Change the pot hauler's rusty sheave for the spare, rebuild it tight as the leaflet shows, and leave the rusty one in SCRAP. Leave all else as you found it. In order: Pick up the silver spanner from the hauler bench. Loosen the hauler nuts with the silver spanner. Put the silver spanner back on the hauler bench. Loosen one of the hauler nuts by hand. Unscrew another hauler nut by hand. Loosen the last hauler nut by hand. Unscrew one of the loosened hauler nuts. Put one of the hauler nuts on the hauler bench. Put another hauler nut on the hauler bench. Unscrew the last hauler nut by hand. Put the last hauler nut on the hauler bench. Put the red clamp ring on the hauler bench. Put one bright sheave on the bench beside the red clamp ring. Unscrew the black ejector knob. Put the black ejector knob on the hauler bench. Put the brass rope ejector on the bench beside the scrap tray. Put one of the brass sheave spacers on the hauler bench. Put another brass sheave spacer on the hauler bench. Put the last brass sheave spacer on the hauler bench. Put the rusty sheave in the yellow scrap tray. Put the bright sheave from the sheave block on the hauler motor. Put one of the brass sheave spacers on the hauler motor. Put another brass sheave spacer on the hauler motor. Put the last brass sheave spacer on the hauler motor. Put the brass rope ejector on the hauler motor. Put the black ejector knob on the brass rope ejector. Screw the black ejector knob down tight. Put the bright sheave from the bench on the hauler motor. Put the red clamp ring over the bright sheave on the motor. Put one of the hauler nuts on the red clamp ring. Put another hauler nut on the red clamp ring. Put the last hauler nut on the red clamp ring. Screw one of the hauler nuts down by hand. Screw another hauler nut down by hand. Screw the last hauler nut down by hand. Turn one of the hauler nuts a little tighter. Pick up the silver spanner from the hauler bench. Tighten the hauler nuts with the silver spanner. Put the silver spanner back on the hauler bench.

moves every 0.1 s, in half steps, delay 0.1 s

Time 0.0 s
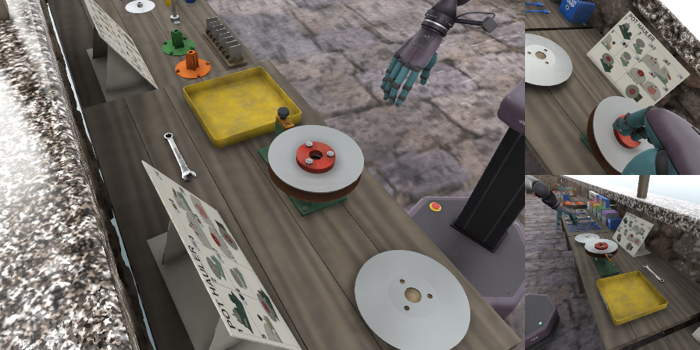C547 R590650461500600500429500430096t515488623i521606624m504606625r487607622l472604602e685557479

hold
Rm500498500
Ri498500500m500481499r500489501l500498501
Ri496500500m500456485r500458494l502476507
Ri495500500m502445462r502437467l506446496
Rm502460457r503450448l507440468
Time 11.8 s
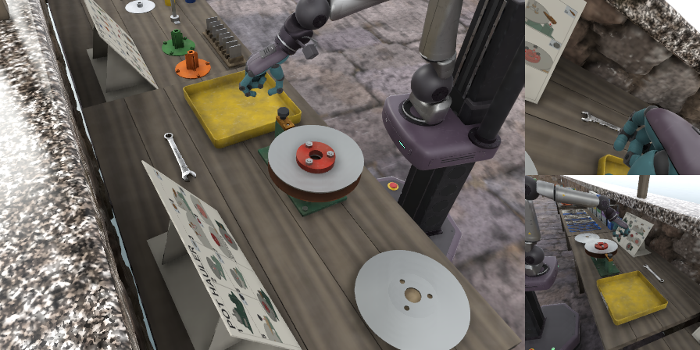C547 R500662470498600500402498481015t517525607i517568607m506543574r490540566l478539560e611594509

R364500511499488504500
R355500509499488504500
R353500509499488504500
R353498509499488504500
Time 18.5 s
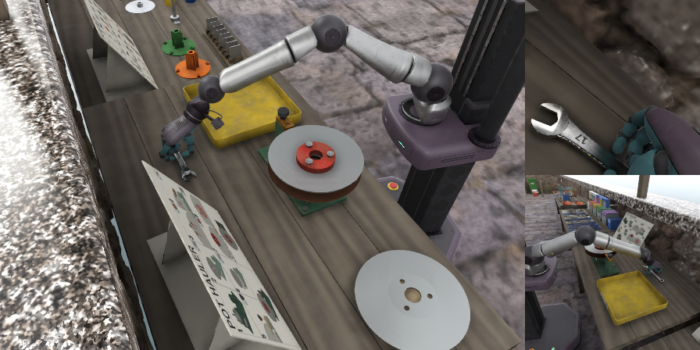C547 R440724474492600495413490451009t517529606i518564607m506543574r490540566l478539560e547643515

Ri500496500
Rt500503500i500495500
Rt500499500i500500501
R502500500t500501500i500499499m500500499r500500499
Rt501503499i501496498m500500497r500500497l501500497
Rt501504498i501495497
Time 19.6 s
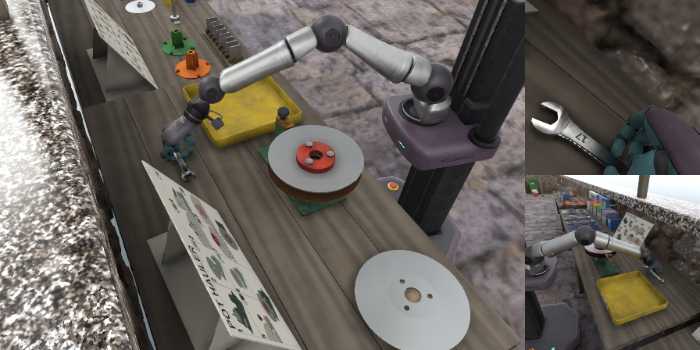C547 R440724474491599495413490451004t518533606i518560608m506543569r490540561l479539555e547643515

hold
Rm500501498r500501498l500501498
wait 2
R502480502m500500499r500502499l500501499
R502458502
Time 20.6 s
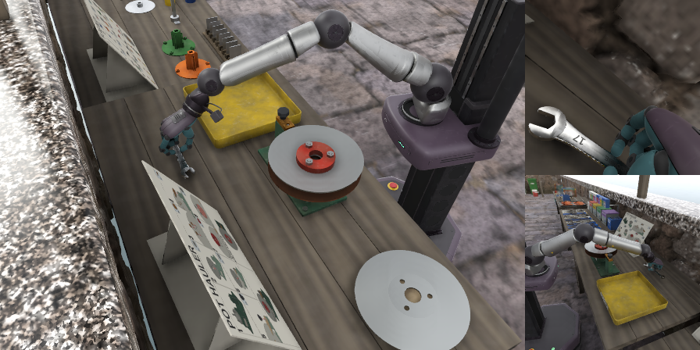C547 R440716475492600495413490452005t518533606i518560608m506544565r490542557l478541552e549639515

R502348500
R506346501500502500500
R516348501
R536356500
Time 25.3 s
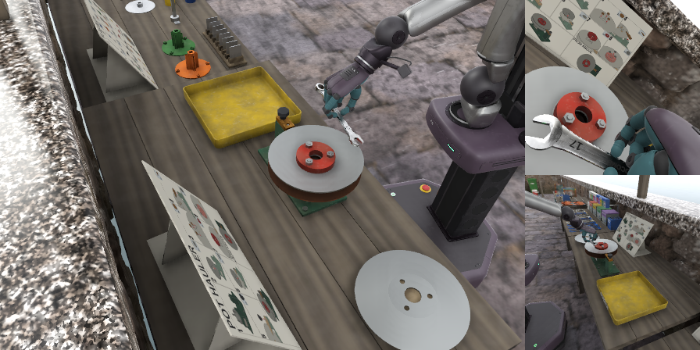C547 R550675466492600496411491455005t517532607i518559607m506544566r490542559l479540554e655593509

Rr499501498l500501498
hold
Rt501507496m500501498r500501498
hold
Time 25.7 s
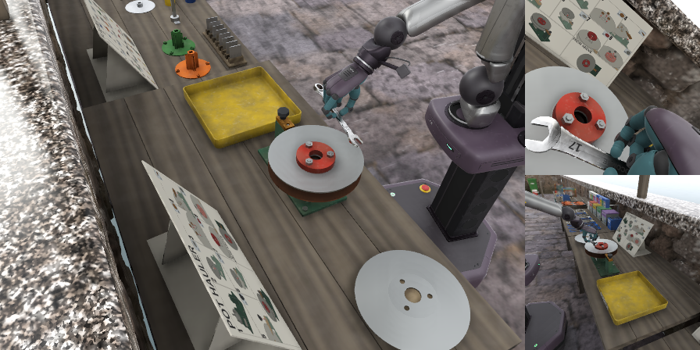C547 R550675465492600496411491455004t517532607i519558608m506544565r490543557l478541552e655593509

hold
R502486502500502500500
R502478502498508500500
R504478501496518499500
R506488499493528497500
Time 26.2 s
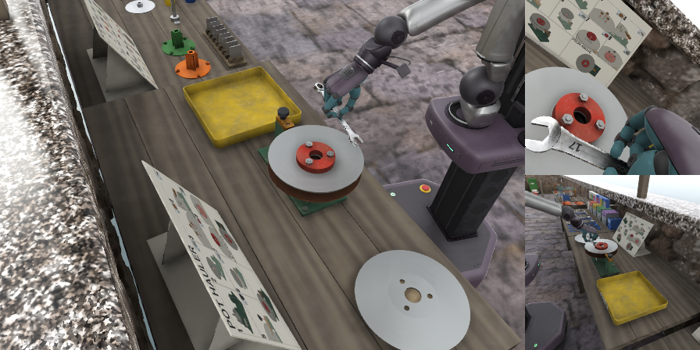C547 R550674465492600496411491456005t517532607i519559608m506545563r490543556l478541552e656593509

R508500499491538495500
R508506499491544495500
R508508501489550496500
R508508499489552496500
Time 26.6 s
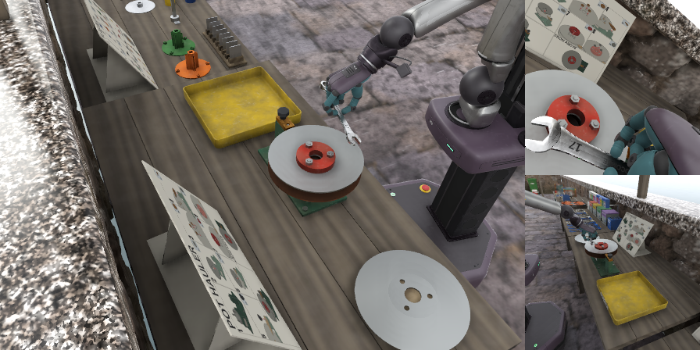C547 R551673465493600493404491473005t517532607i519559608m506545563r490543556l478541552e658593508

R510508498489552496500
R510508498489552496500
R510508498489552496500
R508508499489552496500
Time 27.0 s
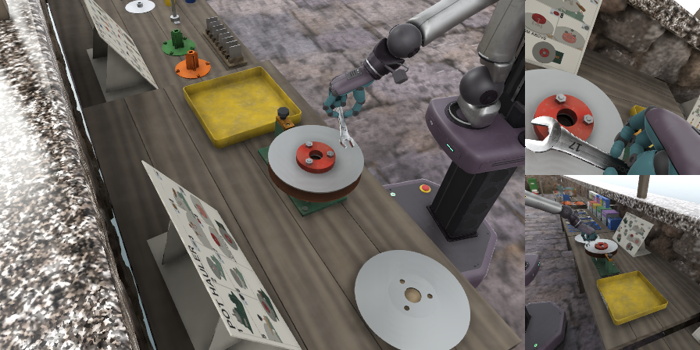C547 R552675464493599490400493500005t517532607i519559608m506545563r490543556l478541552e658593508

R508508499487552496500
R508506499487552496500
R510506498489552496500t501507495i500496498l500501499
R510506498489552496500
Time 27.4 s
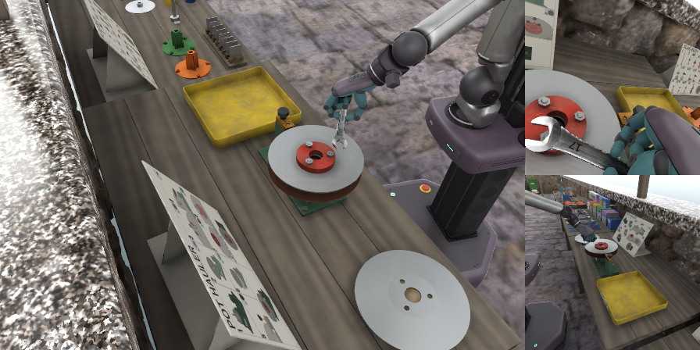C547 R553677464492599485405497531005t517532607i519559608m506545563r490543556l478541551e655593507

R510508498489552496500
R510508498489552496500
R512506498489552496500
R513504496489550496500
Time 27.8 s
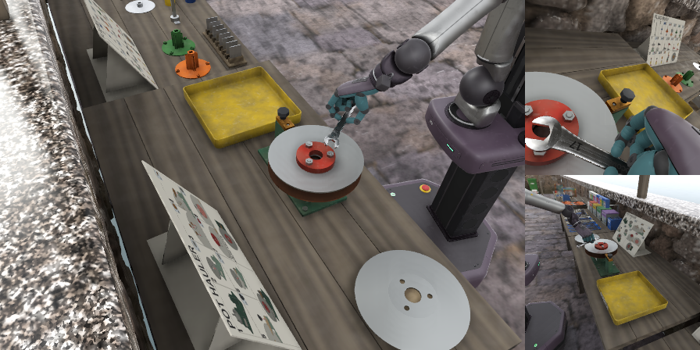C547 R555678463490598482415501553005t517533607i518559608m506545563r490543556l478542551e652593506

R513502496489550496500
R513500496489550494500
R513498496489552494500
R515498495489552494500
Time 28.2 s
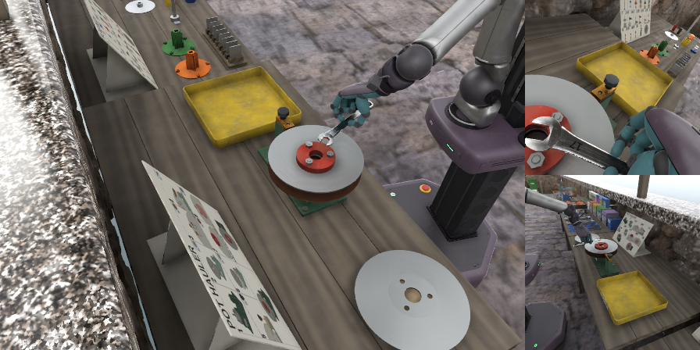C547 R556679462487597480432506573005t517533607i518560608m506545563r490543556l478542551e648594505

R515498495489552496500
R515498495489550496500
R514498498489550496500
R514502498489550494500
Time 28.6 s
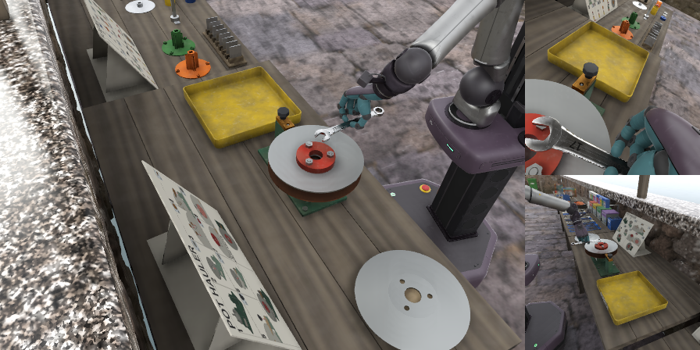C547 R558679461483596478455513589005t517533607i518560608m506545563r490543556l478542551e644594503

R514516498489544496500
R512534498491538495500
R508548499
R506550499498514498500
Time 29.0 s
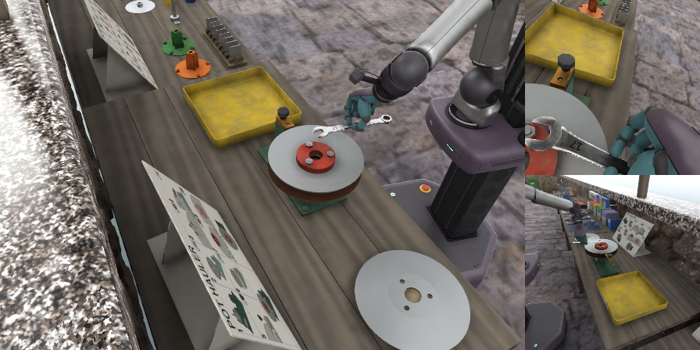C547 R560681460480595477479519596005t517533607i518560608m506545563r490543556l478542551e641595501

R502536502
R502520502
hold
hold
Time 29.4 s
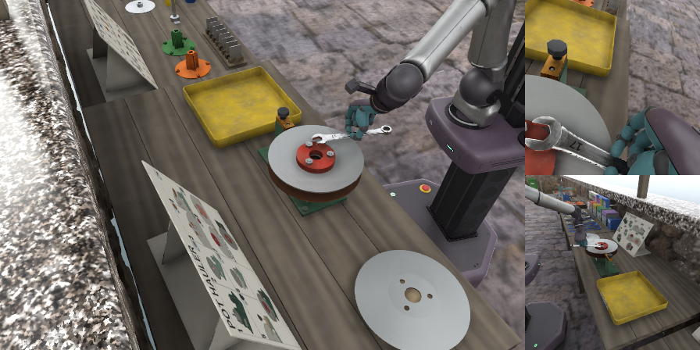C547 R560688460479595477485520597005t517533607i518560608m506545563r490543556l478542551e637597499

hold
hold
R500500502
R500504502507498503500
R498506500509498505500
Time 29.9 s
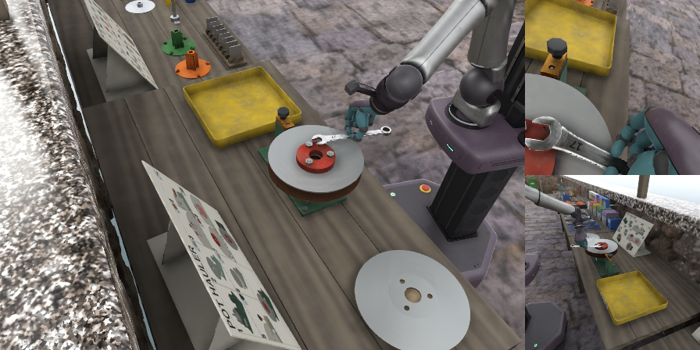C547 R560688460480595477485520597005t517533607i518560608m506545563r490543556l478542551e637597499

R495506497511498504500
R491504495
R489502496505500503500
R487500498
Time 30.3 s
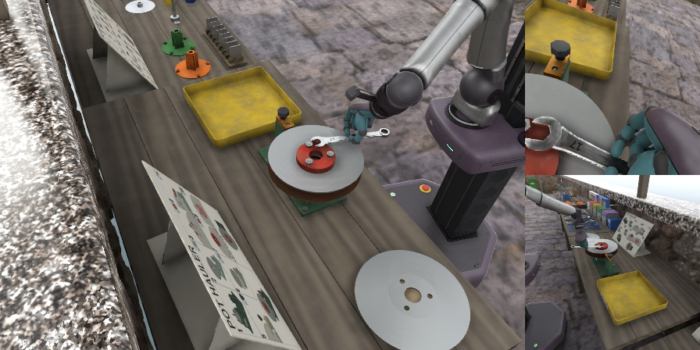C547 R559689459478596482484515598005t517533607i518560608m506545563r490543556l478542551e635597497

R487498496500502502500
R487498496
R485498496500504500500
R485498496
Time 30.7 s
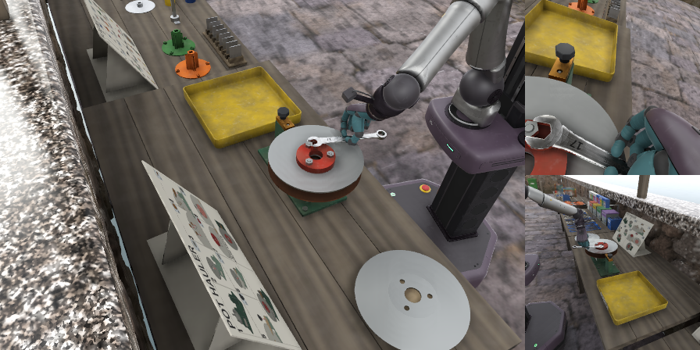C547 R557689458477596483484514598005t517533607i518560608m506545563r490543556l478542551e633598496

R487498496
R487498496
hold
R494498499
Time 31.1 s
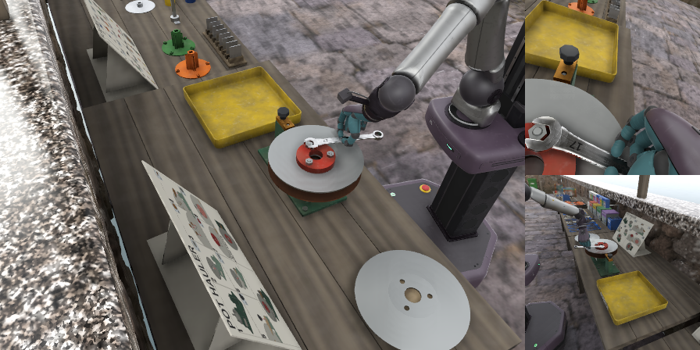C547 R554689457477596483486514598005t517533607i518560608m506545563r490543556l478542551e631599495

hold
hold
hold
Rt502504498i501497499
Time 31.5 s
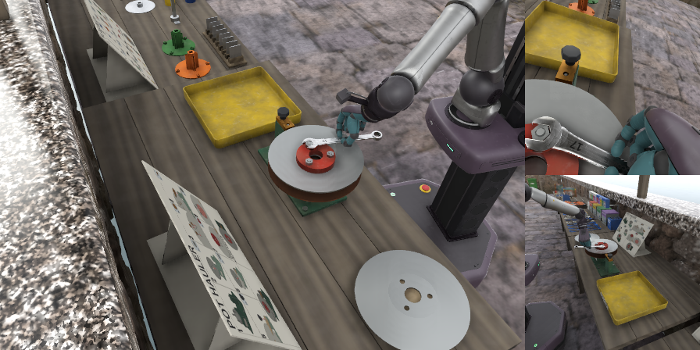C547 R554689457477596483486514598005t516533606i518560608m506545563r490543556l478542551e630599495

Rt500501500i500499500
Rt500498500i500502500
Rt500496500i500504499
R502498502t500493501i499507499m500499502r500499501l500499501
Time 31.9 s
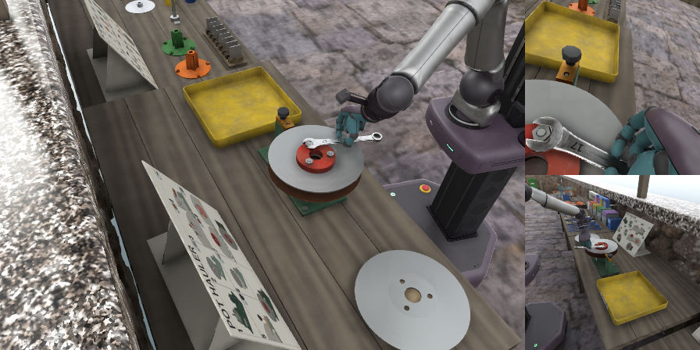C547 R554689457477596483486514598007t516532607i518561608m506545563r490543556l478542551e630599495

Rt500495500m500499505r500500503l501497503
Rm500500506r500498506l501497504
Rm500500506r500499503l501499505
Rt501500500m500500505r500497504l500500503
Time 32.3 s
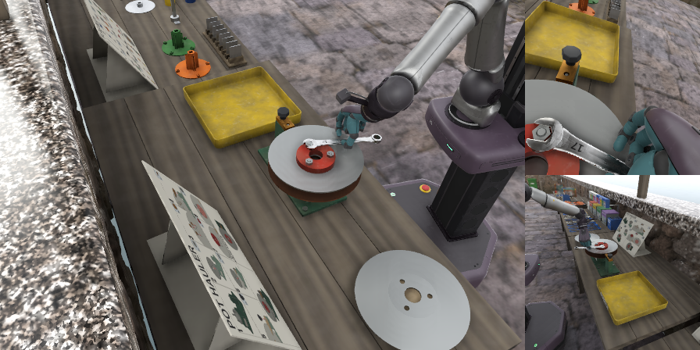C547 R554689457477596483485514598015t517526607i517568608m506545569r490541561l479539555e630599495

Rm500499505r500498504l500500502
Rl500500502
hold
R500492502r500501501l500500502
R502480502500496500500r500501501
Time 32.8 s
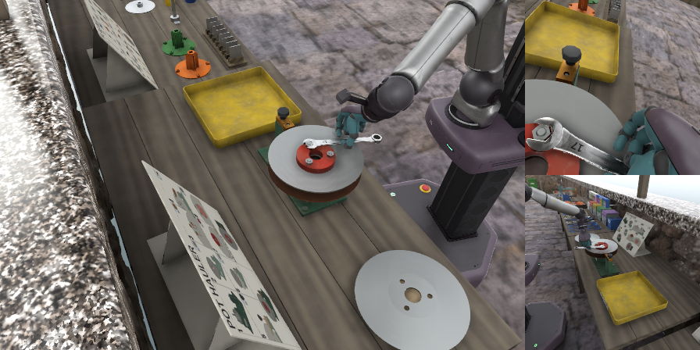C547 R554689457477596483485514598015t517526607i517568608m506544574r490539565l478539558e630599495

R503470504502490500500
R505472503504480499500l501500501
R507482503506470499500
R509490503508460501500
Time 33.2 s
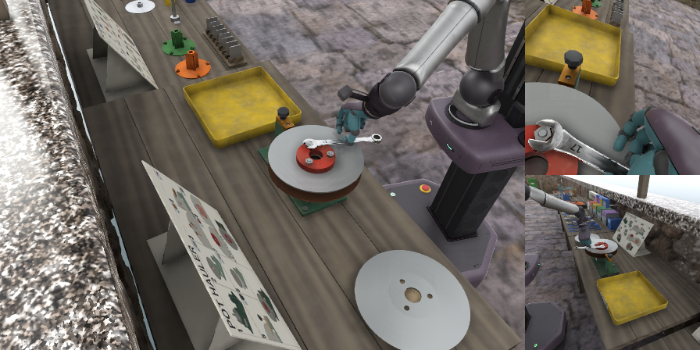C547 R554686457478596483481513597015t517526607i517568608m506544574r490540566l478539559e632599496

R509496505510454500500e524490522
R509496505510452500500
R509496505510450500500
R509496505510450500500
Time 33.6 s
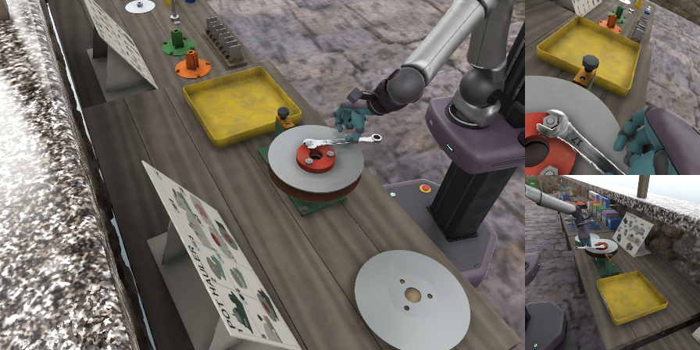C547 R555685457483597483457508590015t517526607i517568608m506544574r490540566l479539560e637597499

R511496502510450500500
R511496504510450500500
R511496504510450500500
R511496504510450500500
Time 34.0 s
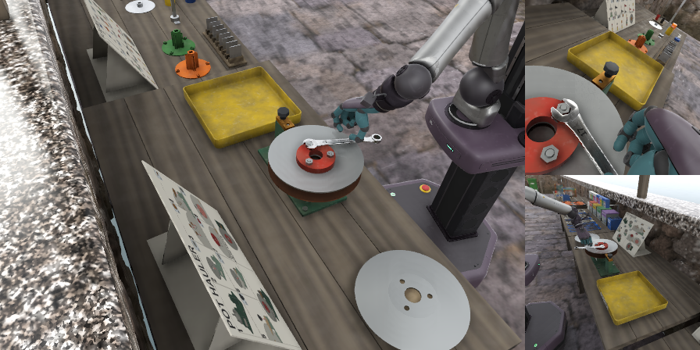C547 R557685457487598484437504578015t517526607i517568608m506544574r490540566l479539560e641595501

R511496502510450500500
R511496502512450500500
R509496503512450500500
R509496503510450500500
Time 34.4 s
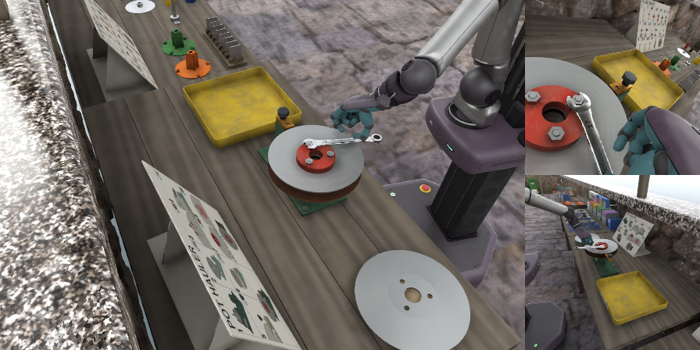C547 R558685458491599487419500558015t517526607i517568608m506544574r490540566l479539560e646594504

R511496502510450500500
R511496502510450500500
R511496502510450500500
R509496503510450500500
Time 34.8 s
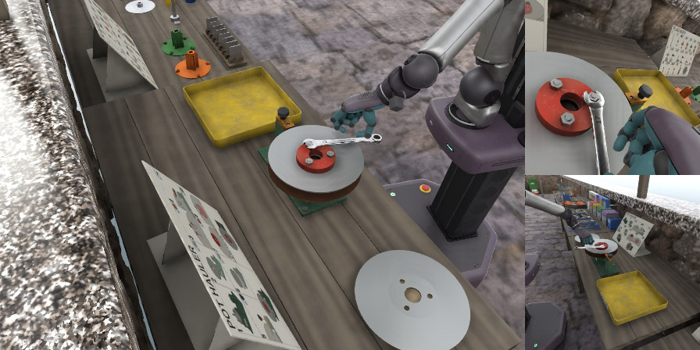C547 R560684458494599491406497534015t517526607i517568608m506544574r490540566l479539560e651593506

R511496502510450500500
R509496503510450500500
R511496502510450500500
R511498504510450498500
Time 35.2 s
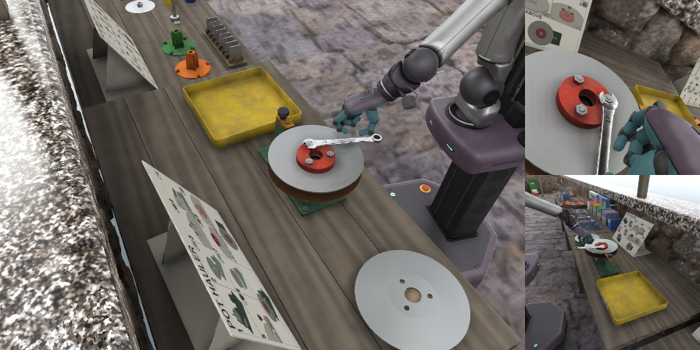C547 R561684458496600495400496508015t517526607i517568608m506544574r490540566l479539560e655593507

R513498504508450499500
R511498504504448499500
R511498504500448500500
R511498504498448500500
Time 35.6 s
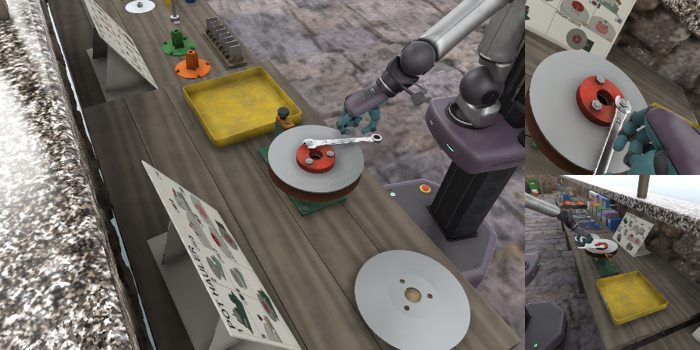C547 R563684458498600499402497481015t517526607i517568608m506544574r490540566l479539560e659593508

R511498504498448502500
R511498502498448502500
R511498504498448502500
R511498502498448500500
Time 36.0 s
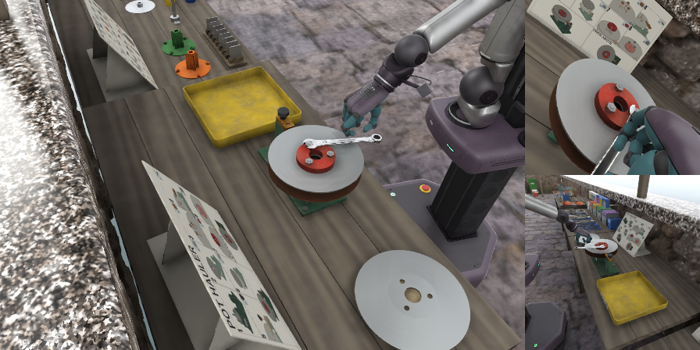C547 R565684459498600498411497455015t517526607i517568608m506544574r490540566l479539560e661593508

R511498502498448500500
R511498502498448500500
R511498502498448500500
R511498502498448502500
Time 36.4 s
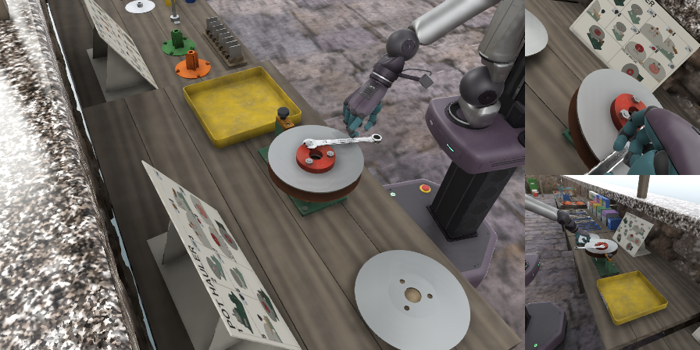C547 R566684459498600497426497433015t517526607i517568608m506544574r490540566l479539560e659593508

R511498502498448502500
R511498502498448502500
R511498504500448500500
R513498504500448500500
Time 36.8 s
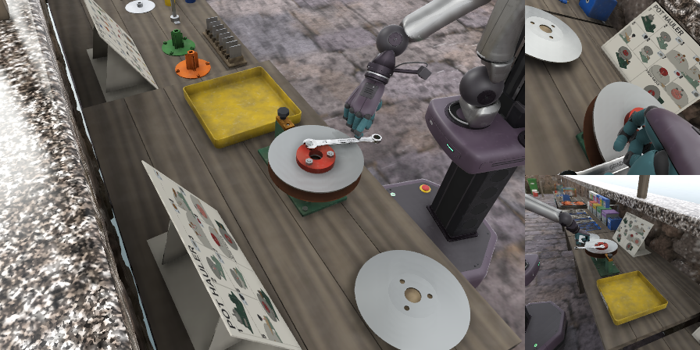C547 R568683459499600496447496415015t517526607i517568608m506544574r490540566l479539560e655593509

R511498504500448500500
R513500504500448502500
R511500504500450502500
R511500504502454502500e462506513
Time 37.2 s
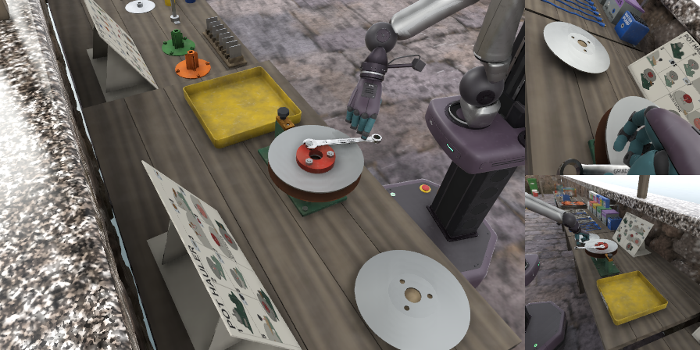C547 R569683460499600496476496403015t517526607i517568608m506544574r490540566l479539560e648594510

R511498502502458500500
R509498503502466500500
R507498503500474500500
hold
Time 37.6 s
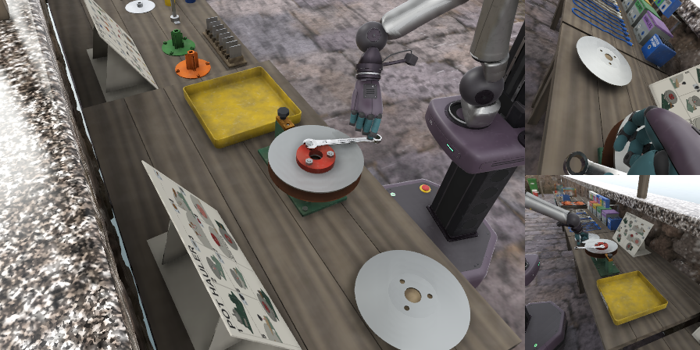C547 R571683460500600497498497400015t517526607i517568608m506544574r490540566l479539560e644594512

hold
hold
hold
R502506502500492500500
R502514502500484500500
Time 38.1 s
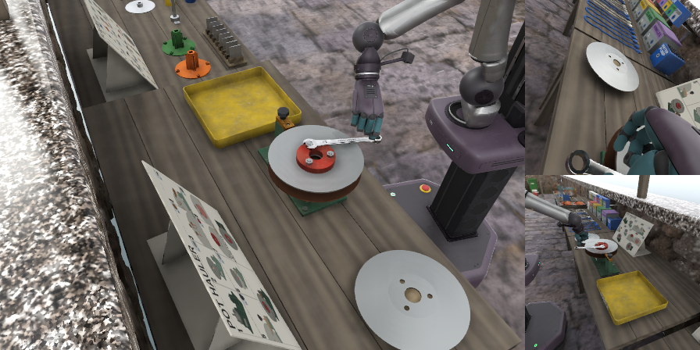C547 R571683460500600497502497400015t517526607i517568608m506544574r490540566l479539560e643595512

R502522502500476500500
R503526504500472500500
R503532504500476500500
R503538504500482500500
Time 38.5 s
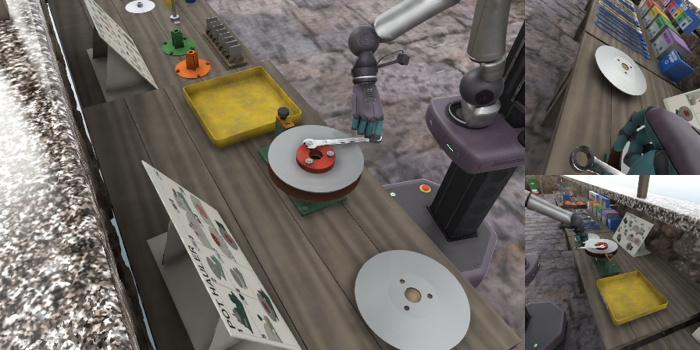C547 R571686460500600497512497401015t517526607i517568608m506544574r490540566l479539560e639596513

R501536508500486500500
R498528514500486500500
R495516527500480500500
R490508538500472500500
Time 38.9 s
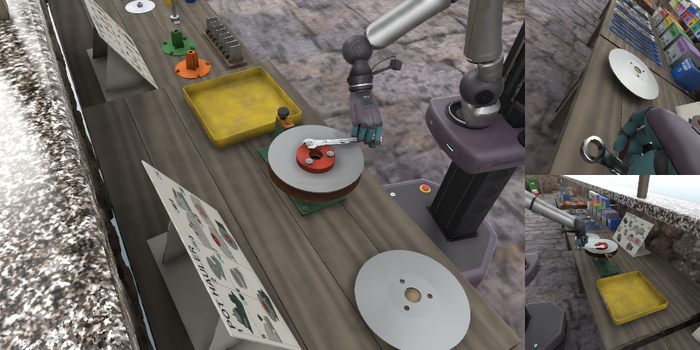C547 R571692461501600497522497402015t517526607i517568608m506544574r490540566l479539560e633597514

R487502545500468500500
R484500547500464500500
R480500550500464500500i501497499
R477500555500462500500i501492498
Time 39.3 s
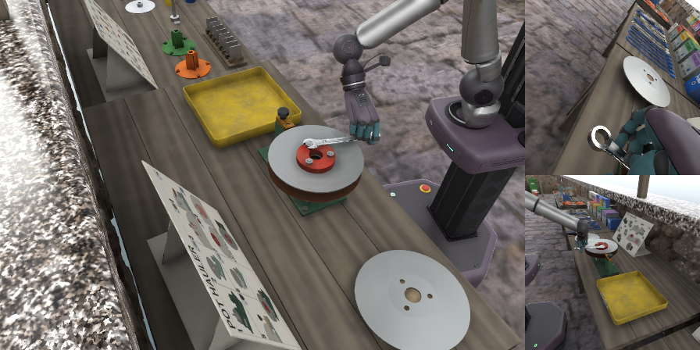C547 R570693466501600497537497407018t517526607i516574609m506544574r490540566l479539560e629599515

R473500555500462500500i502489498
R471500554500462500500i502488497
R468500552502464500500i502487496
R466500549502464500500i502488496
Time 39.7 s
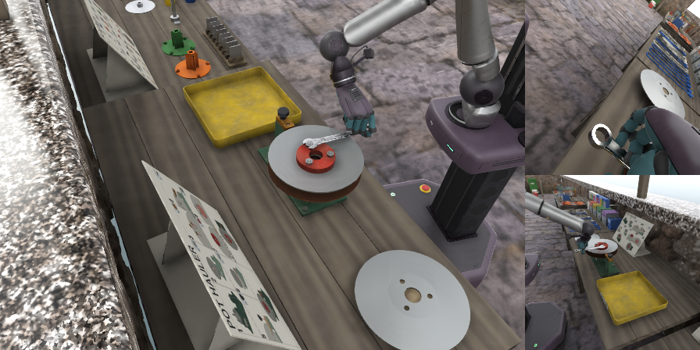C547 R566693474502600497557496418017t518526607i517572609m506544574r490540566l479539560e620603518

R463500545500464500500i502490496
R462498541500462500500i501493497
R464498537500462500500
R465498532500464500500i499502501
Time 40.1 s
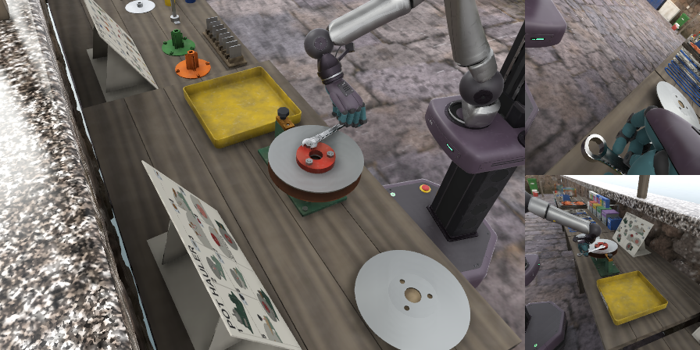C547 R561693480502600498570497429011t517526607i518562605m506544574r490540566l479539560e615607520

R468498528500470500500i499506503
R475500522500476500500i499506503
R484500515i499505502
hold
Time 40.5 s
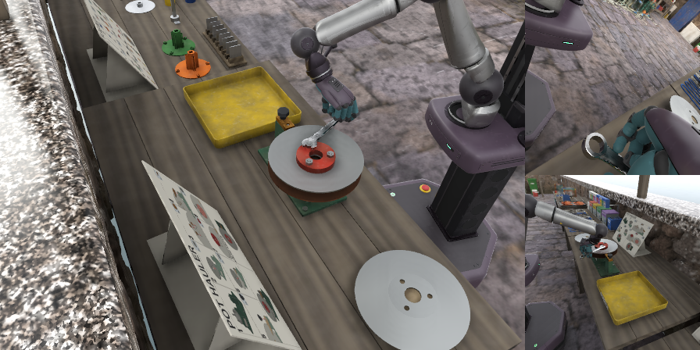C547 R555693485503600498582496443014t517526607i517567608m506544574r490540566l479539560e608612520

R499498504500496500500i500502500
R500498502i500500499
hold
Ri500499500
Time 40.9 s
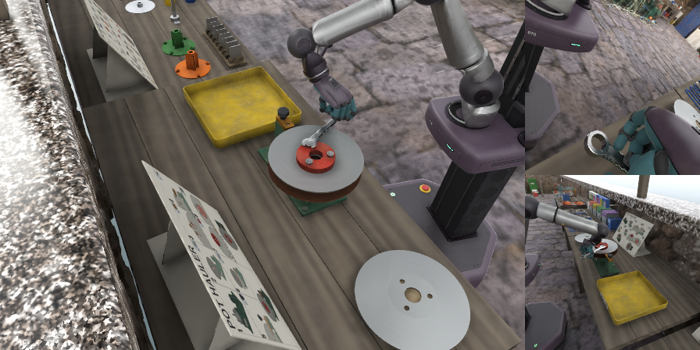C547 R554693486503600498584496445015t517526607i517569607m506544574r490540566l479539560e607612520

R502498500i500499500
R507488493503506504500
R509480484505510507500
R498480466
R481486450
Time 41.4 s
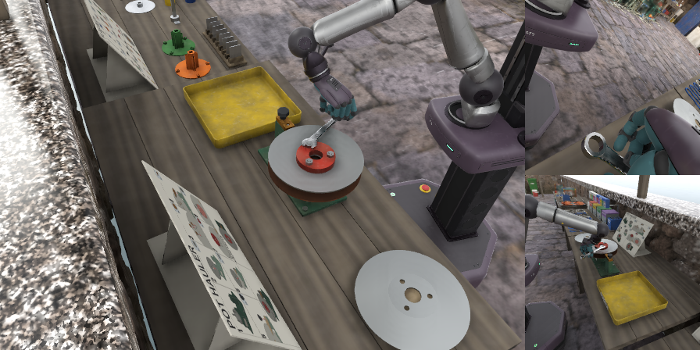C547 R555692485502600499583498444015t518526607i517568608m506544574r490540566l479539560e609611520

R463494437
R454498435
R460504444
R470510456
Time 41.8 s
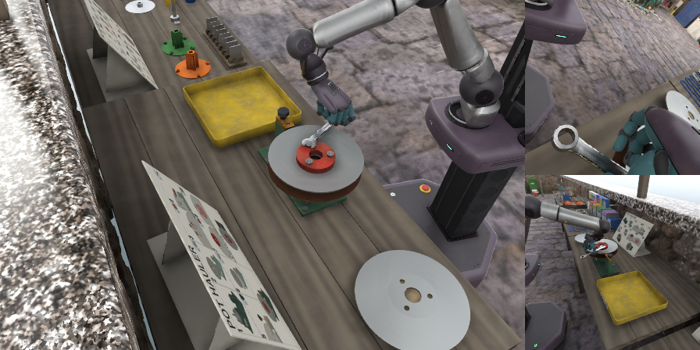C547 R550690476500600500581500442015t518526607i517568608m506544574r490540566l479539560e605613516

R483510474
hold
hold
hold
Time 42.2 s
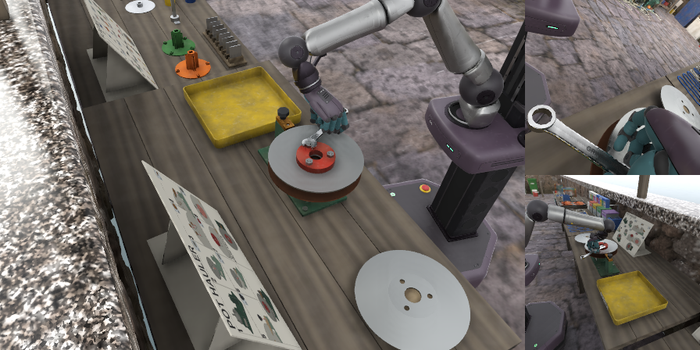C547 R546692471500600501581500442015t518526607i517568608m506544574r490540566l479539560e601617514

R502500500
Rt499500500
Rt500505500i501495500
hold
Ri500495500
Rt500497500i500495500
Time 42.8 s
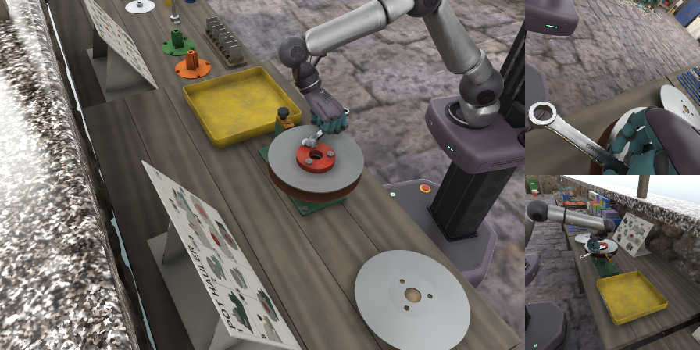C547 R546692471500600500581500442008t518530606i518563608m506544574r490540566l479539560e601617514

Ri501495500
Ri501495500
Ri501495500
Ri500495500
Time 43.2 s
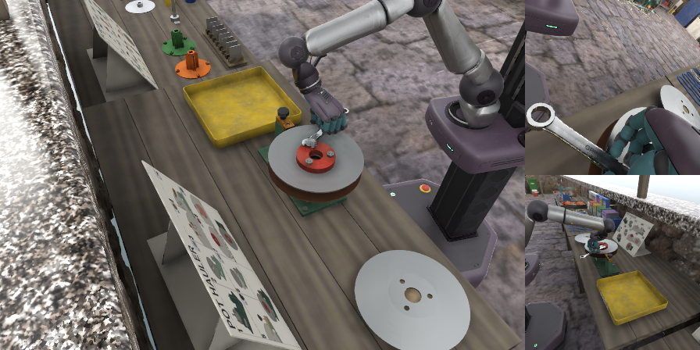C547 R546692470500600500581500442009t517527606i519558608m506544574r490540566l479539560e601617513

Rt500501500i500499500
Rt500504499i500499499m500500498r500500499l500500498
Rt501506498i501497497m500500497r500500497
Rt500504499m500500497l501500497
